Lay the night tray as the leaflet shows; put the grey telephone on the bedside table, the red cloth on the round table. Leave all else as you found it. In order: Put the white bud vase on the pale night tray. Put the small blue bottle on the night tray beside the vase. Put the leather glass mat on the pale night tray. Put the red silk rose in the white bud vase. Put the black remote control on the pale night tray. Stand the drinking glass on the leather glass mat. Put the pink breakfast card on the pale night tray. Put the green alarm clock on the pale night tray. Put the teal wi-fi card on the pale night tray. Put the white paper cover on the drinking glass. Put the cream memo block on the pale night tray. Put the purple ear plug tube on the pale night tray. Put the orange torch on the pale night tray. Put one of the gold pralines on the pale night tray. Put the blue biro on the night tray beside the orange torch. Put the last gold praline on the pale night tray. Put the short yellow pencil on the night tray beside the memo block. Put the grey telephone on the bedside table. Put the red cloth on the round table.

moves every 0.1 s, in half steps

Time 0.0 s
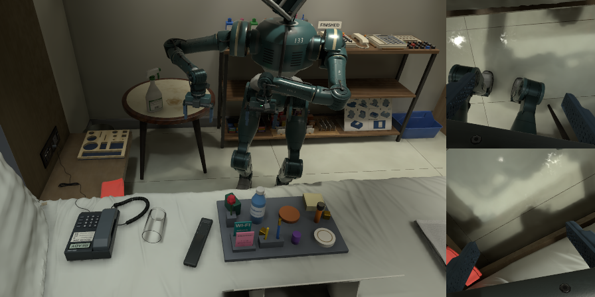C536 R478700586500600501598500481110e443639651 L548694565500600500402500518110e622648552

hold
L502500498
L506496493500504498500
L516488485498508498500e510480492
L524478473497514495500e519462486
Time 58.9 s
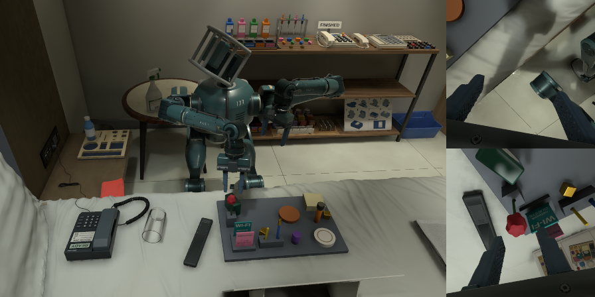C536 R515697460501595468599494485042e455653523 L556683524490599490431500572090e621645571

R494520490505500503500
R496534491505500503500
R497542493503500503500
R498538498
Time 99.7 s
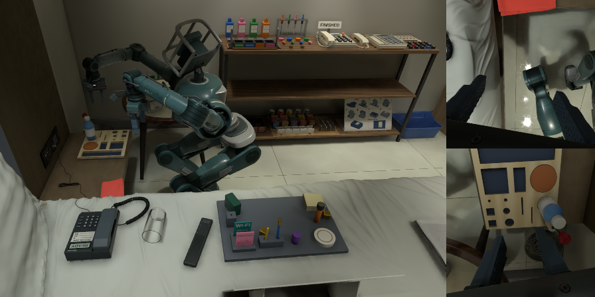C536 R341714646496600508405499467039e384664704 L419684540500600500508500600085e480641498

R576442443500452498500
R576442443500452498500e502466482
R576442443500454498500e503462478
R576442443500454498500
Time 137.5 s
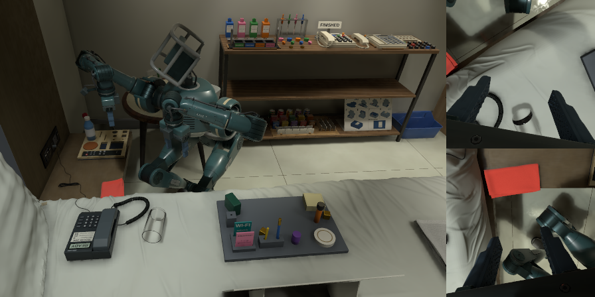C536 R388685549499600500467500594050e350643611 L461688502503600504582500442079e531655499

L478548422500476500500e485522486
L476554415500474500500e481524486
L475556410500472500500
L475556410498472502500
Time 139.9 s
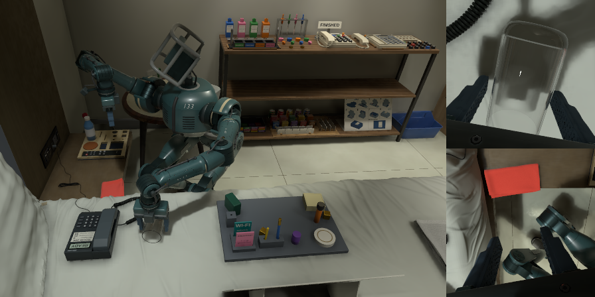C536 R388685548499600500467500594050e350643611 L446733447500600505600500496080e505678491

hold
L500502500
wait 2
L500500500500500500494
hold
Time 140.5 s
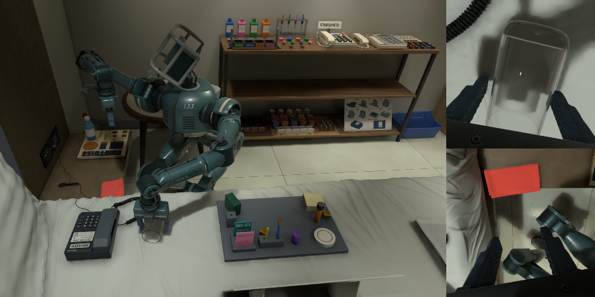C536 R388685548499600500467500594050e350643611 L446733447500600505600500496076e505678491

L500500500500500500494
L500500500500500500494
L500500500500500500494
L500500500500500500494
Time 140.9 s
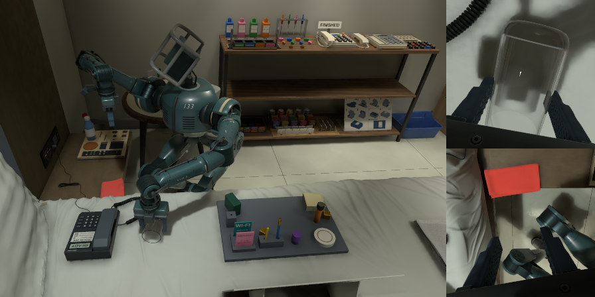C536 R388685548499600500467500594050e350643611 L446733447500600505600500496067e505678491

hold
L500500500500500500494
L500498500
L500494500e500490502
L500484500
L500468500
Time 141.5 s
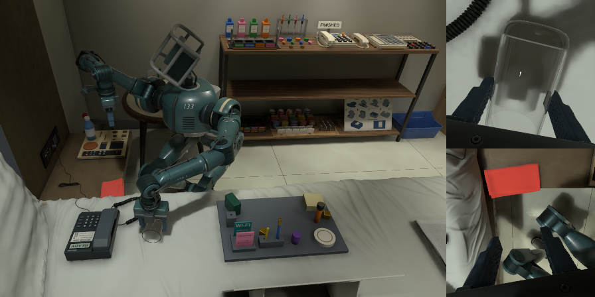C536 R388685548499600500467500594050e350643611 L446733447500600505600500496067e505676491

L500458502498500502500
L498448502493502503500
L497444503487504503500
L495448505476506507500
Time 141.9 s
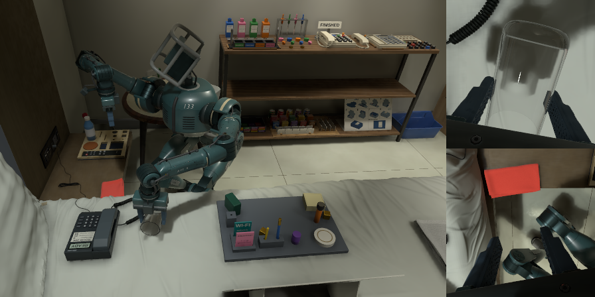C536 R388685548499600500467500594050e350643611 L446722447498600499600502495067e507672492

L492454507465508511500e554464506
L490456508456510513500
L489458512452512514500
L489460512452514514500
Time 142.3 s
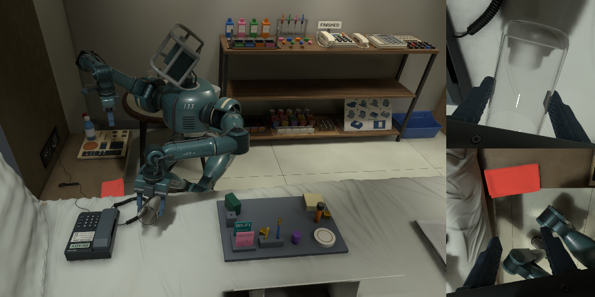C536 R388685548499600500467500594050e350643611 L444714448490596473599507488067e519665493

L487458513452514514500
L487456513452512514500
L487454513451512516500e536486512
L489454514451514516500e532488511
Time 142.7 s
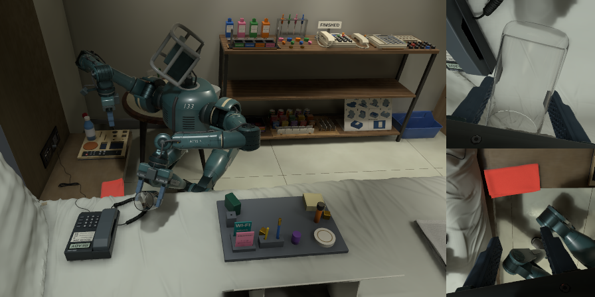C536 R388685548499600500467500594050e350643611 L441704451475575439596510474067e529662496

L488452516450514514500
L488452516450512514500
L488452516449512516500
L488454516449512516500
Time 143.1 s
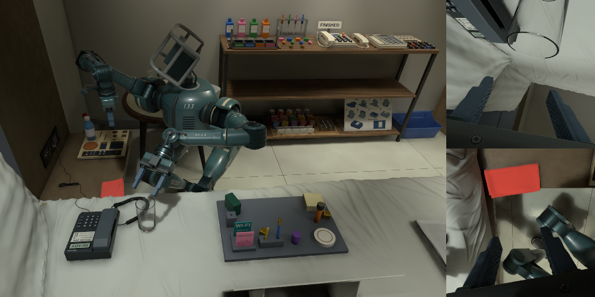C536 R388685548499600500467500594050e350643611 L438693455462545419592507461066e534662497

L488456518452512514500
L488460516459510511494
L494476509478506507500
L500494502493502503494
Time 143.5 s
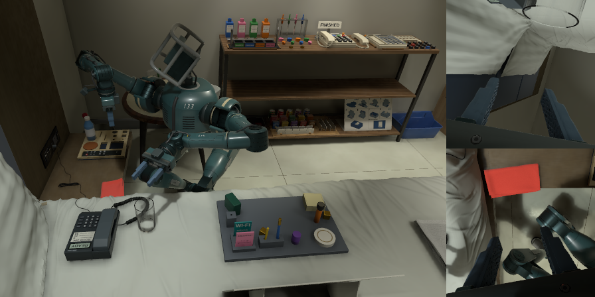C536 R388685548499600500467500594050e350643611 L436686458454519413589503454055e535665497

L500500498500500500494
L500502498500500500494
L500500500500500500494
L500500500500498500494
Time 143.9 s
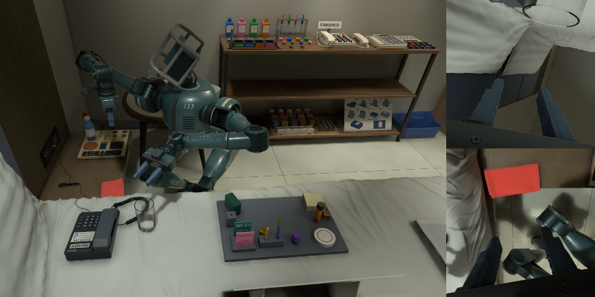C536 R388685548499600500467500594050e350643611 L436686458454518413588503453043e536665497

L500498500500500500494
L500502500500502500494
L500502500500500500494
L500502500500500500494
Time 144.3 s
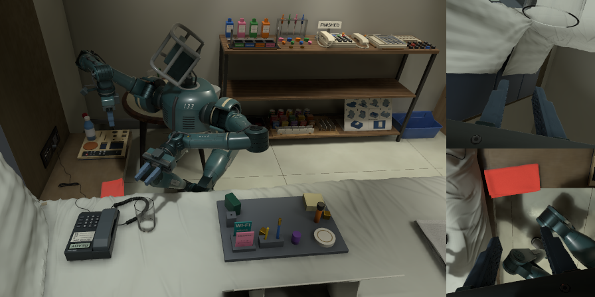C536 R388685548499600500467500594050e350643611 L436686458454518413588503453031e535665497

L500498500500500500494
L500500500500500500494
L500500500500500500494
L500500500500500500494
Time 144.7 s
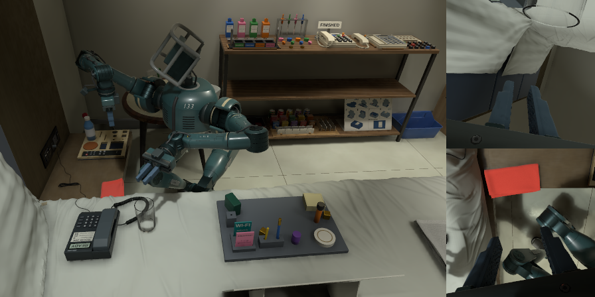C536 R388685548499600500467500594050e350643611 L436686458454518413588503453019e535665497

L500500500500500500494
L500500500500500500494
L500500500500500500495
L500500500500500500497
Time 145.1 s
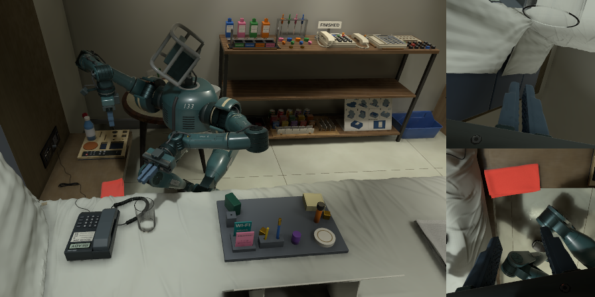C536 R388685548499600500467500594050e350643611 L436686458454518413588503453006e536665497

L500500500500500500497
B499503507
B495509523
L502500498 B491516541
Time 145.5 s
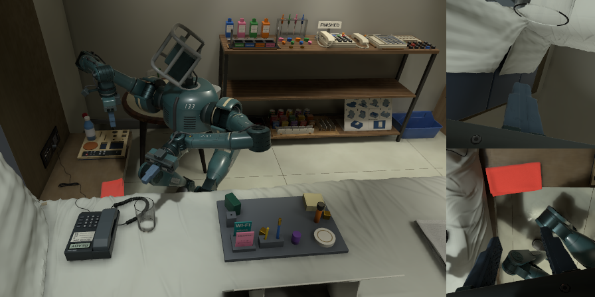C536 R389685547500600500466500594050e351643608 L439686457455518413589503454000e540665498

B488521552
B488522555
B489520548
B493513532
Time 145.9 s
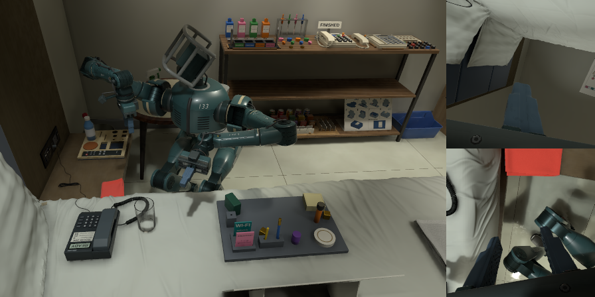C536 R412685535499600500451500587050e363643590 L475686455470518406595503470000e566665511

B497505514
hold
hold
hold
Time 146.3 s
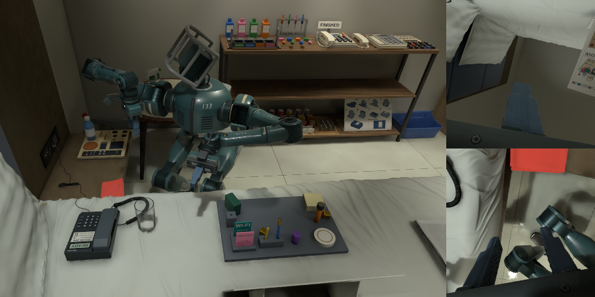C536 R415685534499600500449500586050e365643588 L480686455472518406596503472000e570665513

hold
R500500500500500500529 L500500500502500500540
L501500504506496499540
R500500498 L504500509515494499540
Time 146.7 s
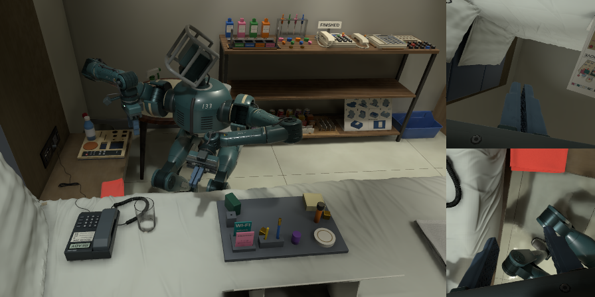C536 R415685534499600500449500586062e365643588 L480686455473520406596503473008e569665513

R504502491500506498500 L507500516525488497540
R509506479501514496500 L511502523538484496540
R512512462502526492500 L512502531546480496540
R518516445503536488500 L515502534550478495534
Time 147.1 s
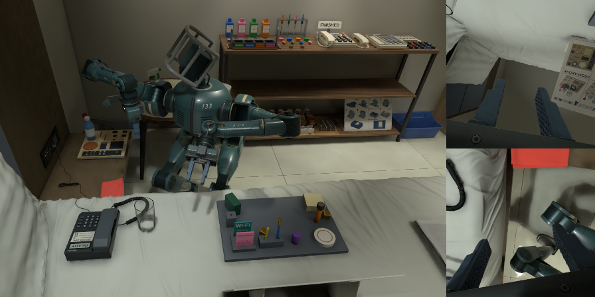C536 R416686530502600501458500591079e366643585 L483686460484543411599507485044e566659514

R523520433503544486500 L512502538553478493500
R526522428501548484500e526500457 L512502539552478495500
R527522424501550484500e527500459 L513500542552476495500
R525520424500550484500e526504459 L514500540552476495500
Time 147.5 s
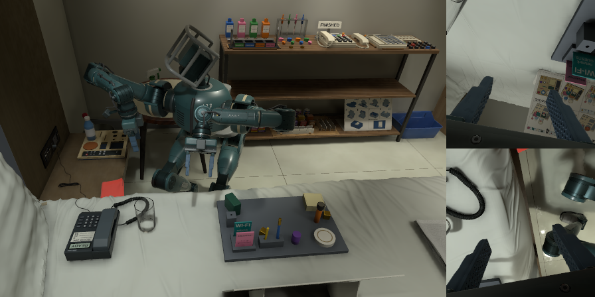C536 R422690515513599500492501600079e371643575 L485686468499574433600506505069e560653514

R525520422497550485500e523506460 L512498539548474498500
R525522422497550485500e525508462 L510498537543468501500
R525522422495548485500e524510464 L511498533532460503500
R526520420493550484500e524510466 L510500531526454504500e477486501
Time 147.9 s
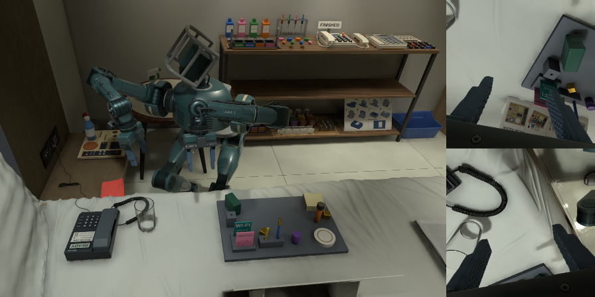C536 R427695498523597492528501596079e377645567 L487686476510591460596502529069e554650513

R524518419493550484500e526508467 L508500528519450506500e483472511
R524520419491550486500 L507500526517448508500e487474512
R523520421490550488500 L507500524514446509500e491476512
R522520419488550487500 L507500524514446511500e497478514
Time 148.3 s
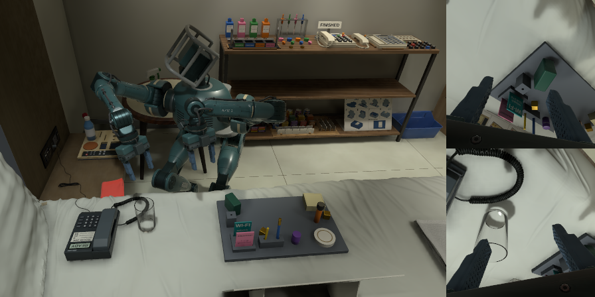C536 R433699481527594478562501579079e384647560 L489686482517596478578501563069e551645515

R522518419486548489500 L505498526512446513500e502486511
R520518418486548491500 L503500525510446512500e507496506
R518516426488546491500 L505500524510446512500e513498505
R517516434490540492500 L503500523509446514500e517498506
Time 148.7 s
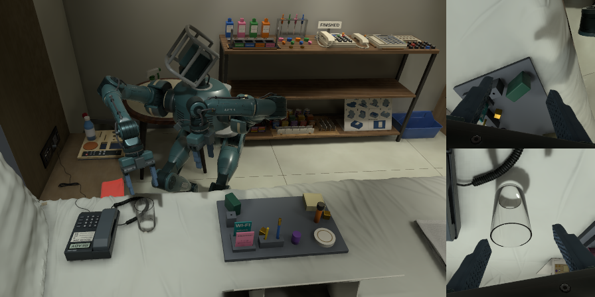C536 R437704464523589461585501552079e393648553 L490686488513599492547501588069e552643517

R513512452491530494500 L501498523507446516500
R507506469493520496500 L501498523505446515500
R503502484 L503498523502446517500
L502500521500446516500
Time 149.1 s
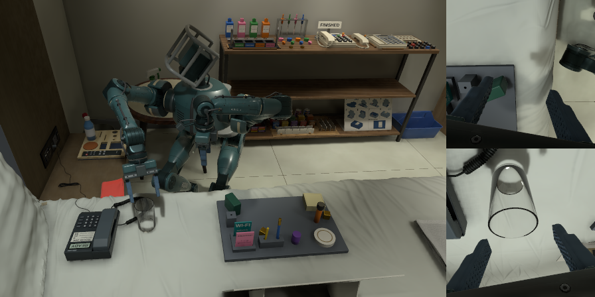C536 R439705456519587454593500538079e398649550 L490685492504600498513501599069e558643519

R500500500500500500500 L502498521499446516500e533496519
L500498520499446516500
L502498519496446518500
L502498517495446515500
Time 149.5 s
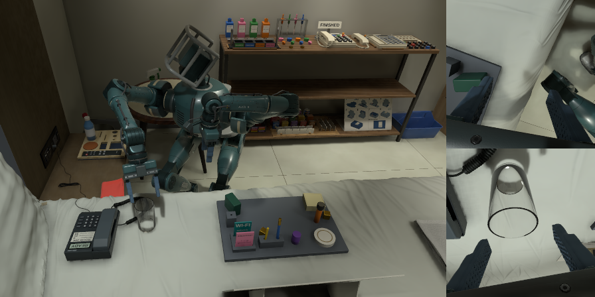C536 R439705456519587454593500538079e398649550 L490685496493600497473501596069e565643523

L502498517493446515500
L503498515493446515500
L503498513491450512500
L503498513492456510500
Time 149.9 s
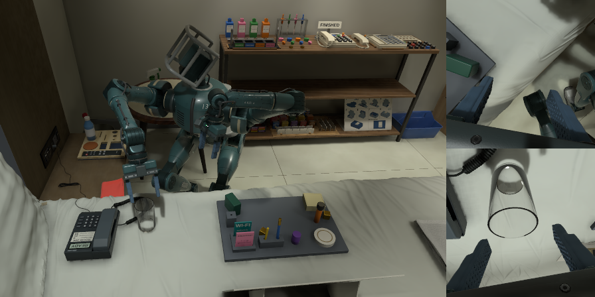C536 R439705456519587454593500538079e398649550 L491684500484598485435501576069e571643527

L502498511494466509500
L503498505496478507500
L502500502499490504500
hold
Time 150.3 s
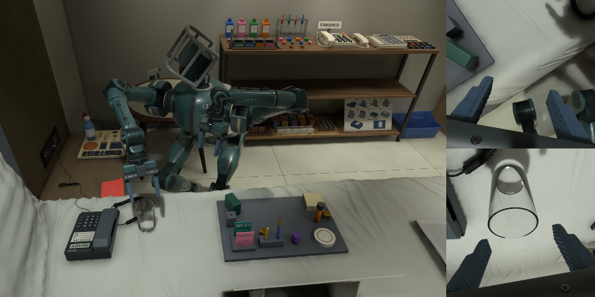C536 R439705456519587454593500538079e398649550 L491684501483596479422500563069e573642529

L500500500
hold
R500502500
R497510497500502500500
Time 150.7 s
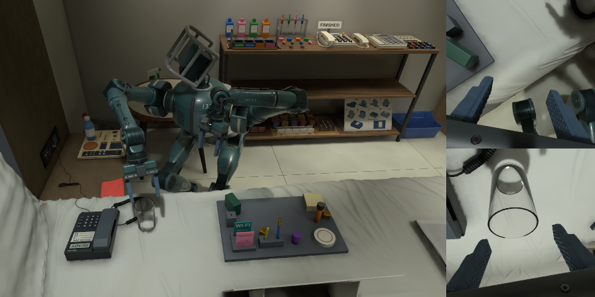C536 R439705456519587454593500538079e398649550 L491684501483596479422500563069e573642529

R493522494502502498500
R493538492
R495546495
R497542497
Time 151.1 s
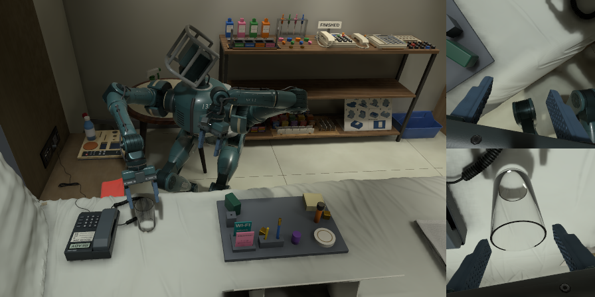C536 R438713455519587454593499537079e397653548 L491684501483596479422500563069e573642529

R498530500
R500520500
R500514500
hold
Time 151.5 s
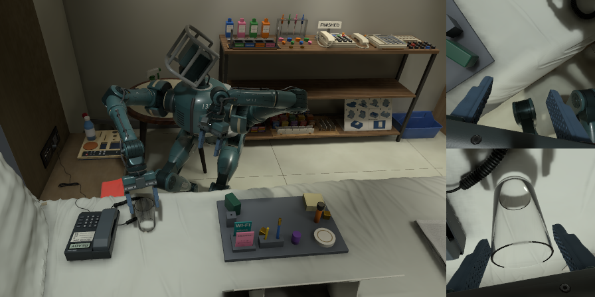C536 R438718455519587454593499537079e397655547 L491684501483596479422500563069e573642529

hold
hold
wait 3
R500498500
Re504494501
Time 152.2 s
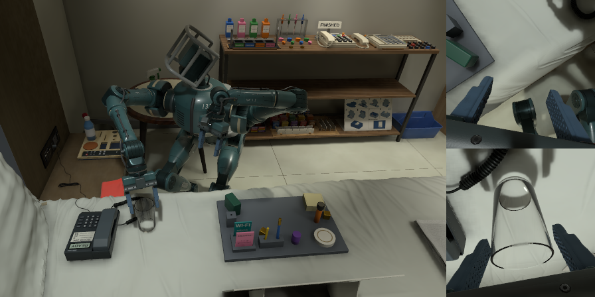C536 R438718455519587454593499537079e397655547 L491684501483596479422500563069e573642529

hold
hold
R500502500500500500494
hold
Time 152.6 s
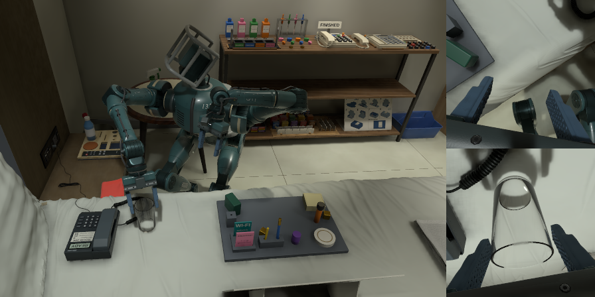C536 R438717455519587454593499537073e397654547 L491684501483596479422500563069e573642529

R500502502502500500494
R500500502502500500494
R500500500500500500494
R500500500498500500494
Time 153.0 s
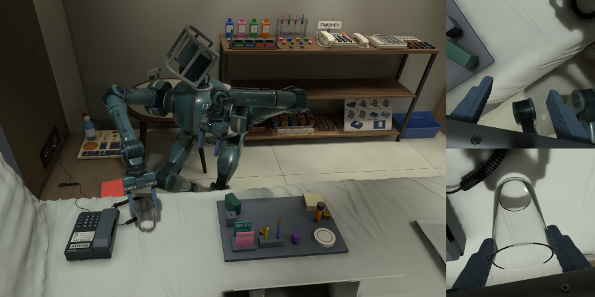C536 R438718455519587455593499537067e397655547 L491684501483596479422500563069e573642529

R500498500 L500500498500498500500
R500496498500500500494 L505504487500496500500
R500488498 L512510474500492500500
R500476500 L523518452500484500500
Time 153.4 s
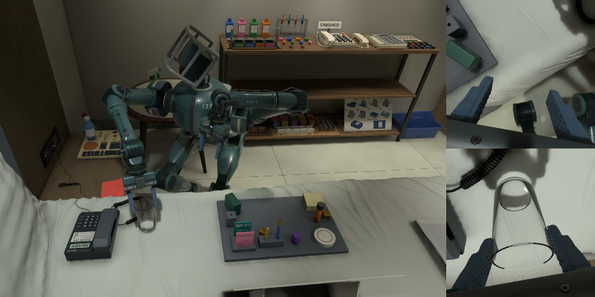C536 R438716455519587455593499537067e397654547 L493686497484596478419500559069e574643529

R500462502 L531522433498478500500e505512495
R496452509500504500500 L536528418500476500500e506514493
R492444519500510500500 L540530411500472500500
R482448537500516500500 L543532407500470500500
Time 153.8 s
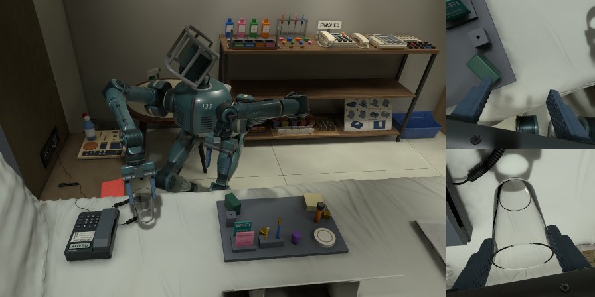C536 R437706458517587454595499532067e397649550 L502692480488596476409500542069e575646527

R473458556498522500500 L543532407498472500500
R466464570498530500500e466446560 L543532409498472500500
R464468580500534500500e460456563 L543532407498470500500
R461470586500536500500e463458566 L541530407498470500500
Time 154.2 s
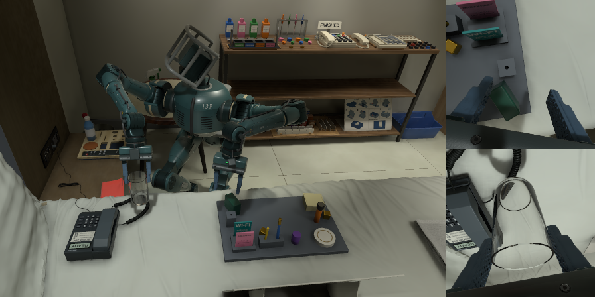C536 R429699473506587451599499510067e389639562 L511699460494596474402500522069e573650522

R461470586500536500500e465466566 L541532409498472500500
R461470586500536500500e471470565 L543532409498472500500
R461472586500536500500e469476565 L541532407498472500500e467528466
R458470587500538500500e466486562 L537528414498472500500e463530465
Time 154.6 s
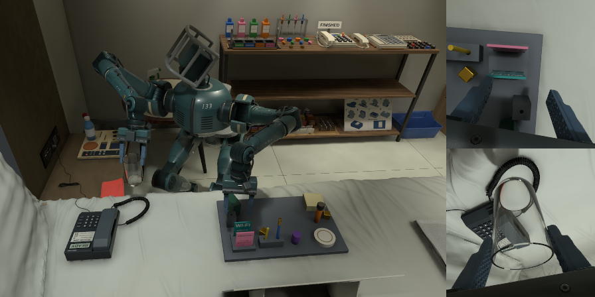C536 R422693489494586450599500487067e382632577 L519705443499596473400500504069e567655516

R458472587502538500500e461498557 L533526425500476500500
R460470588502538500500e460506553 L525518444500482500500
R463470586500536500500e460510551 L514510462498488500500
R464474582500534500500e461516545 L506504481
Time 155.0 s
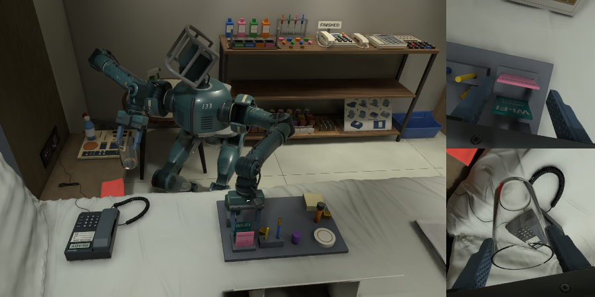C536 R412687510479586454591500458067e374632589 L526709430503596473401500489069e560659511

R466476572500530500500e471512541
R474482554500522500500e483506531
R484486535500514500500e488508518
R492494517502508500500
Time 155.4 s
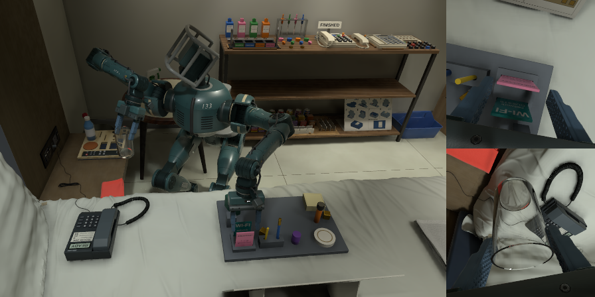C536 R407683520473586457584500446067e369634596 L526709430503596473401500489069e559659511

hold
hold
hold
L502506500
L504514499498500502500
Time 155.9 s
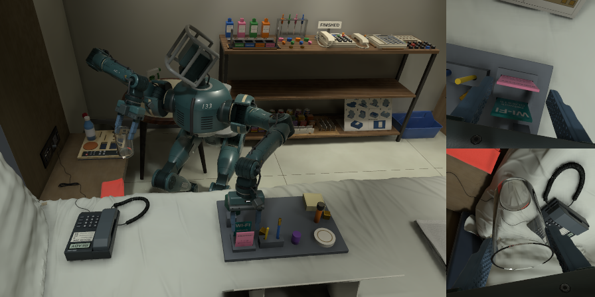C536 R407683520472587458583500445067e369635596 L526710430503596473401500489069e560659511

L502526498
L500532500498500502500
L500530500
L502522500
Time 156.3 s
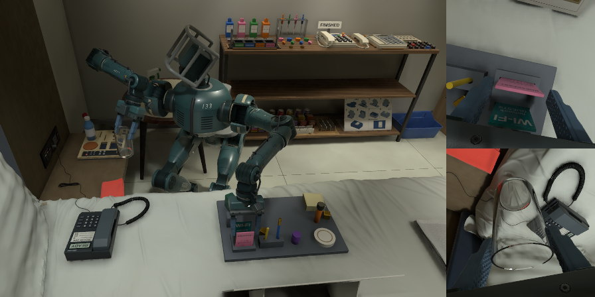C536 R407683520472587458583500445067e369635596 L526716429503596471401499489069e562662511

L500514500
L500508500
L500504500
hold
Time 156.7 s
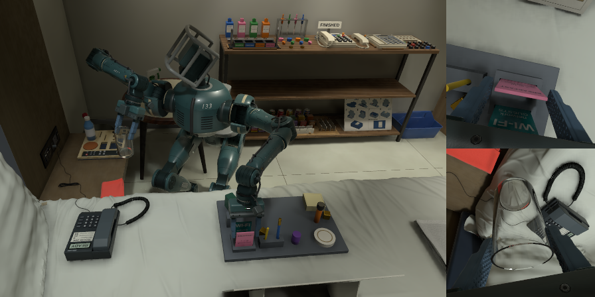C536 R407683520472587458583500445067e369635596 L526718429503596471401499489069e562663510

hold
L500500500500500500497
hold
L500500500500500500497
